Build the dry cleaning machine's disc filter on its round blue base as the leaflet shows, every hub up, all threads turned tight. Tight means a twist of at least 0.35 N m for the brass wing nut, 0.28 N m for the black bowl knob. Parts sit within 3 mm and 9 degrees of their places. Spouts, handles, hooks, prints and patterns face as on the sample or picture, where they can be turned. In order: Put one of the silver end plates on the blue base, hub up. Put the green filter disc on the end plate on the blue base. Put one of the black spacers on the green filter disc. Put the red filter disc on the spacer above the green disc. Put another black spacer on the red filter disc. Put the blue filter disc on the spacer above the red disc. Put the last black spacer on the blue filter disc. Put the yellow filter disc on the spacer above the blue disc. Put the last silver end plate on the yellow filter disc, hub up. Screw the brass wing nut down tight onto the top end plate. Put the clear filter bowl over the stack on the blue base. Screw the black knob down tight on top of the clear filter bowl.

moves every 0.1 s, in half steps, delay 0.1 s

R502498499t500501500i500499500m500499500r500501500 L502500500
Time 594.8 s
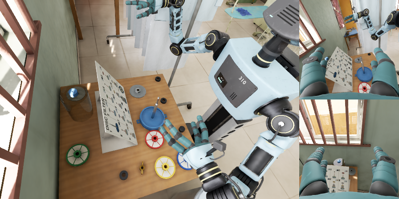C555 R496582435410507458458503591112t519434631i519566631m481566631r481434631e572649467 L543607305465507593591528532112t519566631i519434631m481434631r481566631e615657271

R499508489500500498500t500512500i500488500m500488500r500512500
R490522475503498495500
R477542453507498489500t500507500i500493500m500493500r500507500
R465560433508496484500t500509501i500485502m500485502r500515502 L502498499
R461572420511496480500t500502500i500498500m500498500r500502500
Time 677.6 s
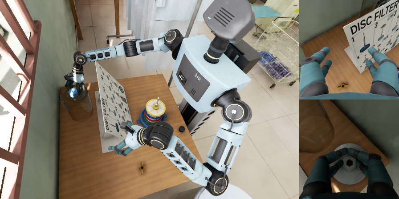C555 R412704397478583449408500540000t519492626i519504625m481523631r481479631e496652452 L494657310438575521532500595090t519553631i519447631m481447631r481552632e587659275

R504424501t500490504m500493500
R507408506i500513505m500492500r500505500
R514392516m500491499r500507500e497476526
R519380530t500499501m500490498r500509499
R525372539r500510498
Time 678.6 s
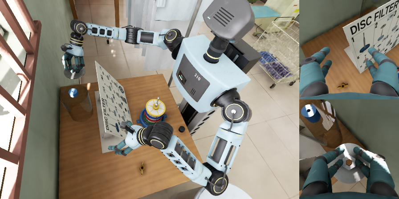C555 R418660408478583449408500539020t519482631i519518631m481522633r481477633e497640466 L494657310438575521532500595090t519553631i519447631m481447631r481552632e587659275

R542388455500490500500m500485495r500516495
R546408419500488500500r500516494
R545432390500486500500m500484494r500517494
R544448377500484500500m500483494r500518494
R543458371500484500500m500482493r500518493e467492419
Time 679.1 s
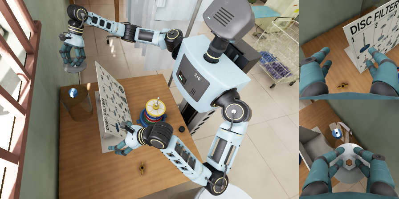C555 R427640395482583447405500532020t519482631i519518631m481522632r481478632e492634461 L494657310438575521532500595090t519553631i519447631m481447631r481552632e587659275

R542462375498486500500r500519493e470492416
R535466395498488500500m500481493r500520493
R529474421498490500500m500480492r500520492
R518484455m500479492r500521492
R511492480r500522492
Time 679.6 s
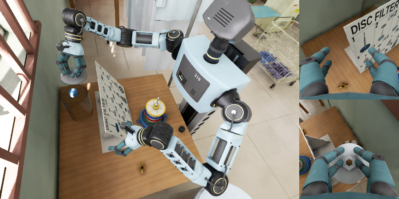C555 R434633372488583446403500522020t519482631i519518631m481522632r481478632e487631446 L494657310438575521532500595090t519553631i519447631m481447631r481552632e586659275

Rm500478492r500522491
Rm500477491r500523491
Rm500476491r500524491
Rr500524490
R502494500m500475490r500525490 L502496500
R502486500m500474490e499488496 L502488500e498488501
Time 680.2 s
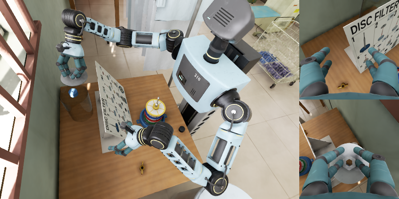C555 R435633370488583445402500522020t519482631i519518631m481522632r481478632e486631444 L494657310438575521532500595090t519553631i519447631m481447631r481552632e587659275

R502474500m500474489r500526489e499476496 L502476500e500476500
R504460501m500473489r500527489e500462498 L504462501e500462500
R504450501m500472488r500527488e499452498 L504450501e498454500
R504438501r500528488e497444495 L504438501e494446500
R504436501m500471488e498440493 L502436500e494444500
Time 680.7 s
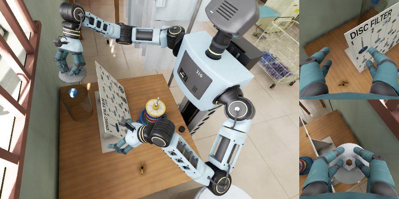C555 R435626370488583445402500522020t519482631i519518631m481522632r481478632e486626444 L494650310438575521532500595090t519553631i519447631m481447631r481552632e586653274

R504436501m500470487r500529487e497440495 L502438500e496444501
R502442500r500530487e499444496 L502444499e498446500
R502446500m500469486r500530486e499448498 L504448499e500448500
R504448501r500531486e499448496 L504450501e500450500
R504446501m500468485e499448496 L502448500e498448501
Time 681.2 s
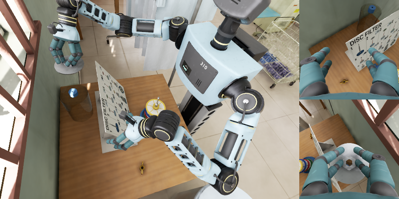C555 R435613370488583445402501522020t519482631i519518631m481522632r481478632e486613444 L494637310438575521532500595090t519553631i519447631m481447631r481552632e586641274

R504444501m500467485r500532485e499446496 L502446500e498448501
R504446501r500533485e499446498 L502448500e500448502
R504444501m500466484r500533484e499444498 L504446501e498446500
R504448501r500534484e499448498 L504448501e500448500
R504444501m500465483r500534483e499446496 L504446501e498448500
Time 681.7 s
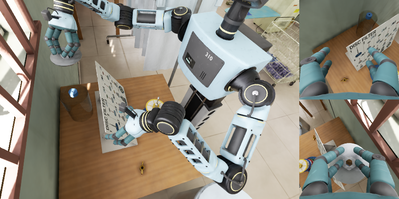C555 R435602370488583445402500522020t519482631i519518631m481522632r481478632e486602444 L494626310438575521532500595090t519553631i519447631m481447631r481552632e586630274

R504448501r500535483e499448496 L502450500e500450502
R504446501m500464482r500535482e499446496 L502448500e498448501
R502448500r500536482e499448498 L502448500e500448502
R502446500m500463481e499446498 L504448501e500448502
R504452501r500537481e500450498 L504452499e502450500
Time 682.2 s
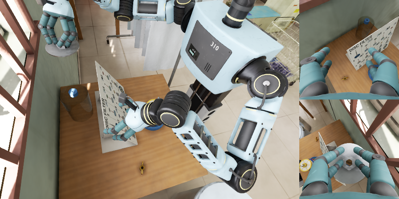C555 R435591370488583445402501522020t519482631i519518631m481522632r481478632e486591444 L493615310438575521532500595090t519553631i519447631m481447631r481552632e586619274

R504462501m500462480e500458500 L504462499e504458501
R504474501r500538480 L502476500e504472501
Rm500461480
R504494501m500461479r500539479 L502496500
hold
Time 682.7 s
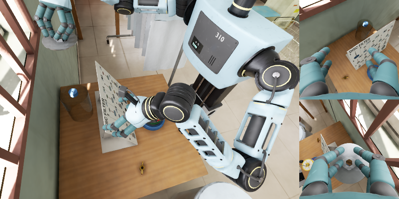C555 R435585370488583445402500522020t519482631i519518631m481522632r481478632e487583444 L493609310438575521532500595090t519553631i519447631m481447631r481552632e587611275

Rr500540478
Rm500461478
hold
B499500499
B494504494
B484512485
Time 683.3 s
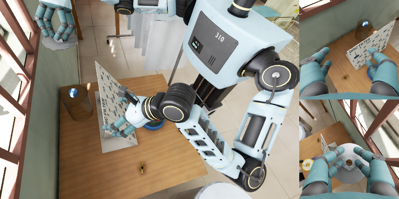C555 R435585371488583445402501522020t519482631i519518631m481522632r481478632e487583444 L493609310438575521532500595090t519553631i519447631m481447631r481552632e587611275

B472521475
B462528466
B455533459
B451536456
B451536455
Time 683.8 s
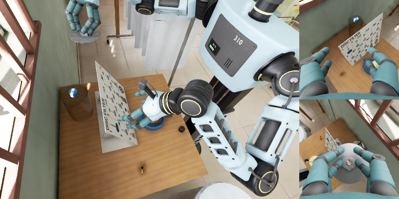C555 R457584385482583447406500533020t519482631i519518631m481522632r481478632e512583452 L508609318440575528543500590090t519553631i519447631m481447631r481552632e595611272

B455534458
B461529463
B469523471
B479515481
B490507491
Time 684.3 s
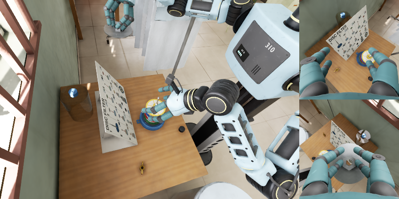C555 R483585397475583450411500546020t519482631i519518631m481522632r481478632e549583456 L525609324445575536555500584090t519553631i519447631m481447631r481552632e605611268

hold
hold
hold
hold
hold
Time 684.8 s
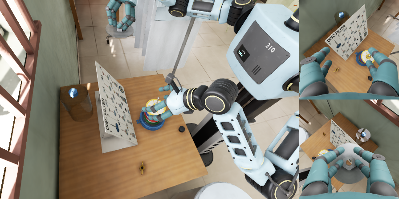C555 R483586399475583450411501546020t519482631i519518631m481522632r481478632e553583457 L524609325445576536555500583090t519553631i519447631m481447631r481552632e606611267

hold
hold
hold
hold
hold
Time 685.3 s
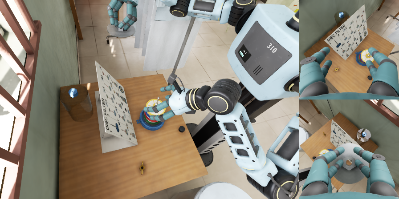C555 R485585399474583450411500546020t519482631i519518631m481522632r481478632e554583457 L525609325445575536555500583090t519553631i519447631m481447631r481552632e606611267

hold
hold
R504498499
hold
hold
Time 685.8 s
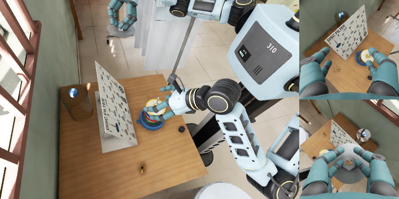C555 R485585399474583450411500546020t519482631i519518631m481522632r481478632e554583457 L526609325445575536555500583090t519553631i519447631m481447631r481552632e606611267

hold
hold
hold
hold
Re494518476
Re489532456
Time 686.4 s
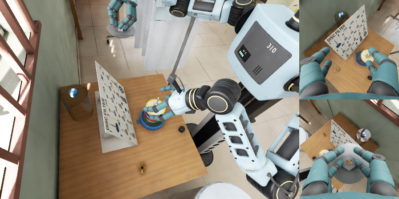C555 R484585399474583450411500546020t519482631i519518631m481522632r481478632e554583457 L525609325445575536555500583090t519553631i519447631m481447631r481552632e606611267

Re487542439
Re488540433
Re490532435
hold
hold
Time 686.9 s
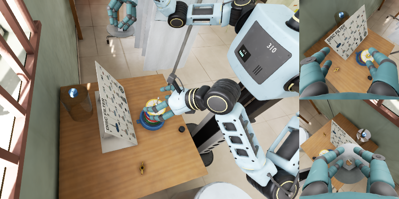C555 R484585399475583450411501546020t519482631i519518631m481522632r481478632e552591446 L525609325445575536555500583090t519553631i519447631m481447631r481552632e606611267

hold
hold
R517512490500498500500 L502522492504486491500t500496500i500504500m500505500r500497500
R533528477500496500500e513524516 L501548482507472481500t500489500i500511500m500512500r500490500
R553548462500494500500e524536535 L498580468512452470500t500489500i500511500m500512500r500490500
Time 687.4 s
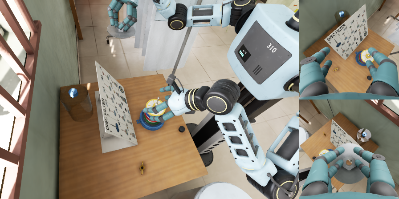C555 R486586398475583450411501546020t519482631i519518631m481522632r481478632e552593444 L525611324446576535552497585086t519551631i519448631m481449631r481551632e607611267

R566562451500490500500e532534554 L498600460516438463500t500489500i500511500m500512500r500490500
R578572446500488500500e537530559 L497614456517426459500t500489500i500511500m500512500r500490500
R581578442500488500500e538534547 L497620454517422457500t500489500i500511500m500512500r500489500
R583580441499488498500 L497622454515420458500t500488500i500511500m500512500r500489500
R581582440499488498500 L495624453514418460500t500495500i500512500m500510500r500489500
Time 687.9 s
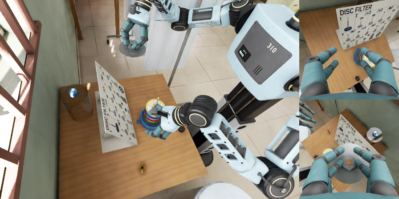C555 R500601387477583449408499540020t519482631i519518631m481522632r481478632e558600454 L524634315456587521503477597052t519533631i519465631m481466631r481536632e610617270

R579582442499488498500 L495624453512416462500t500495500i500505500m500505500r500495500e500532539
R577584441500488500500 L495622453511414464500t500496500i500506500m500504500r500494500e495530544
R576584443500488500500 L495622453509414465500t500497499i500504499m500504499r500496499e490528547
R576586445500488500500 L497622454508414467500t500492498i500513497m500512497r500487497e480514536
R575586447499488498500 L497624454506414467500t500499500i500501500m500501500r500498500e472502528
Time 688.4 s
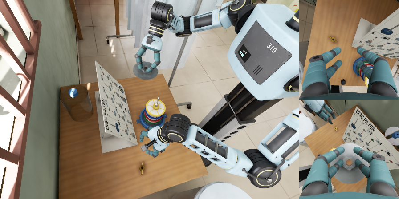C555 R516619375482583447405500532020t519482631i519518631m481522632r481478632e566611456 L523661305473596508440477576035t519526631i519474631m481475631r481527631e611623278

R573586448499490498500 L495622453504412468500e461490523
R571586448500490500500 L493622453502412469500e448482524
R566584451500490500500 L493616453501416471500r500502500e442478533
R556570459500490500500 L494596459500428477500i500499500e443480537
R543550470 L497570470498446483500e450480535
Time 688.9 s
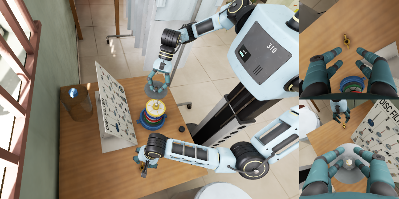C555 R531638363486583446403500525020t519482631i519518631m481522632r481478632e575620455 L522688295495600501403494523033t519525631i519475631m481476631r481525631e602622284

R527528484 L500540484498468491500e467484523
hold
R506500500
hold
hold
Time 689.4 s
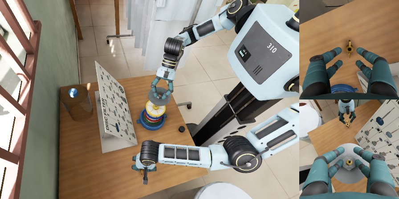C555 R535643361487583445403500523020t519482631i519518631m481522632r481478632e578623454 L522695292500600500400500505034t519525631i519475631m481475631r481525631e596619288

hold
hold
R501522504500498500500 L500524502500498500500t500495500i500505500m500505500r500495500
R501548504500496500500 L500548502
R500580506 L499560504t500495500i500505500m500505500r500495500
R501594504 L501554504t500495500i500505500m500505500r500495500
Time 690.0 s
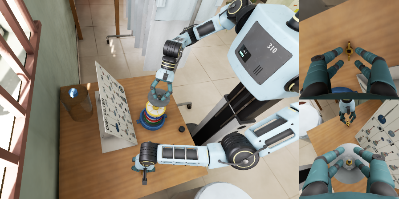C555 R535648361488583445402500522020t519482631i519518631m481522632r481478632e578623454 L522700292501600500400501504026t519521631i519479631m481479631r481522631e594618290

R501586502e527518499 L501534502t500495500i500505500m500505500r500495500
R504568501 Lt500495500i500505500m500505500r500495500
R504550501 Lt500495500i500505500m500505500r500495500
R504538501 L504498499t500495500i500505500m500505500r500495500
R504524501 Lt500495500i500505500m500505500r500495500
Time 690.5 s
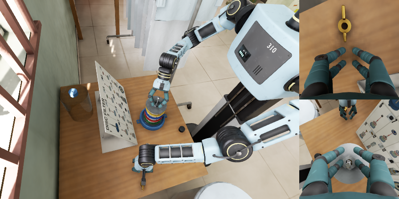C555 R535664361489583445402501521020t519482631i519518631m481521632r481478632e583626455 L521706292500600500400500504012t519514631i519485631m481486631r481515631e590617295

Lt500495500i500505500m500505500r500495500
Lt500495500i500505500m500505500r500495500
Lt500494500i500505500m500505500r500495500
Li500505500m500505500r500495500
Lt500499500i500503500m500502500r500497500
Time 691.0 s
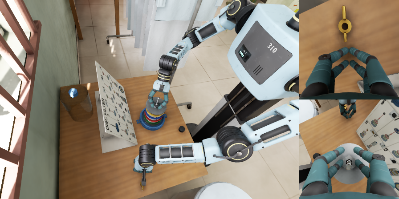C555 R535666361488583445402500521020t519482631i519518631m481521632r481478632e584626455 L522706292500600500400500504000t519506631i519492631m481492631r481508631e590617295

Lt500495498i500508497m500507497r500493497
Li500507497r500494498
Rt500488500i500513500m500471484r500529484 L502488500t500497498i500504497m500504498r500497498
R501500502t500476500i500525500m500484491r500517491 L502472500t500507500i500495499m500494500r500506500
R501484502t500466500i500535500m500499498r500502498 L503454495t500516500i500486500m500484500r500515500
R503458505t500470500i500531500m500509502r500492502 L506442485t500519500i500483500m500482500r500518500
R504424509t500481499m500515503r500486503 L507446463500498500500r500514500
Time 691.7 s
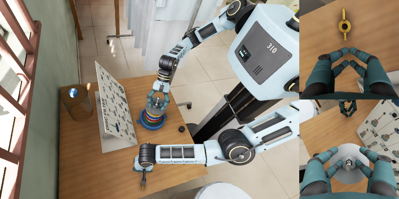C555 R535666361489583445402501521060t519461632i519537632m481522630r481477630e584626455 L521702292500600500400500504006t519511631i519489631m481489631r481511631e593618292

R505396512m500521503r500480503 L508462430500496500500m500492500
R490388516498502501500m500526500r500474500e472480505 L508480413500494500500
R464394522494506500500m500523498r500477498 L506490419
R430416532489510501500r500483497 L507494442500496500500
R401440541484514504500m500509498
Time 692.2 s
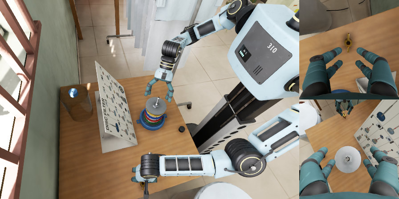C555 R533647364487582444403500523099t519442631i519557631m481549633r481451633e579622457 L523695278500600500400500501033t519525631i519475631m481475631r481525631e596616284

R383460546482518506500
R376468551480520507500e482488497
R374472550480520507500e480490489
R374474548481520510500 L502498500
R372474548481520510500
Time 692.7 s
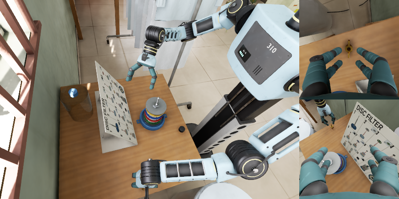C555 R508637372478574436406501534099t519442631i519558631m481557631r481443631e574618457 L523695275500600500400500500034t519525631i519475631m481475631r481525631e596616283

R373474546483522510500
R386476543485520511500
R409480534487516509500
R440488524492512506500
R470494513
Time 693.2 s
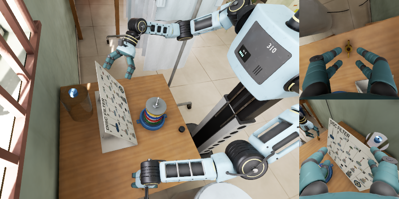C555 R482631381465564431411501546099t519442631i519558631m481558631r481442631e568614453 L523695275500600500400500500034t519525631i519475631m481475631r481525631e596615283

hold
R500498502500502502500
hold
hold
L504524501t500495500i500505500m500505500r500495500
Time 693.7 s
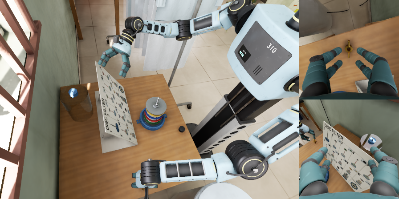C555 R478630383462562431413501549099t519442631i519558631m481558631r481442631e567614452 L523695275500600500400500500034t519525631i519475631m481475631r481525631e596615283

L504548501
L504562501t500495500i500505500m500505500r500495500
L502554500t500495500i500505500m500505500r500495500
L504534501t500495500i500505500m500505500r500495500
L506514501t500495500i500505500m500505500r500495500
